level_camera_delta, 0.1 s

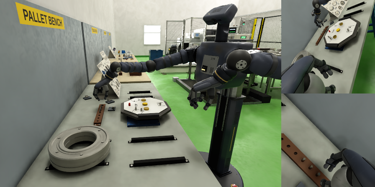R -256 381 1025, 1 100 0, -95 1 -30, 25, tips 15 27 124, 24 67 125, 6 67 125, -10 40 66, -21 39 60. L 246 272 632, 0 100 0, 84 0 -54, 23, tips 15 -28 124, 24 -66 125, 7 -66 125, -10 -40 66, -21 -39 60. Base. Camera 463, 0 32 95, 100 0 0

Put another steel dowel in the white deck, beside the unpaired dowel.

R492508496499503501499t500501500i500500500m500500500r500500499l500500500 L500499501500500500501i500500500m500500500r500500499l500500500
